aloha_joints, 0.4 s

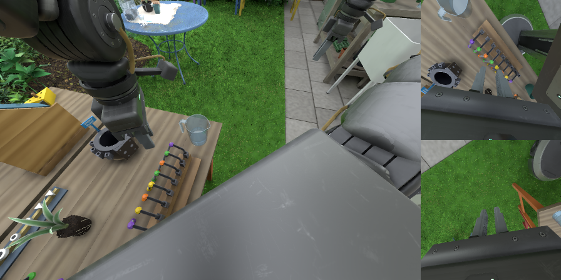R joints -15 130 -18 77 -53 49 -118, 396 -705 262, 12 7 -99, -54 84 0, 16. L joints 141 1 -102 118 -52 41 -67, 333 -4 288, -4 2 -100, -98 20 4, 24. Torso joints 671. Base. Camera 110 -36 553, 46 -28 -84, -51 -86 0
[2.459, 0.021, -1.786, 2.062, -0.908, 0.722, -1.163, 0.22, -0.260, 2.263, -0.312, 1.340, -0.926, 0.859, -2.059, 0.15, 0.671, 0.000, 0.000, 0.000]

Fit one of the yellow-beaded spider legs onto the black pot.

[2.395, 0.009, -1.761, 2.125, -0.916, 0.638, -0.775, 0.22, -0.259, 2.262, -0.313, 1.340, -0.926, 0.859, -2.060, 0.15, 0.671, 0.000, 0.000, 0.000]
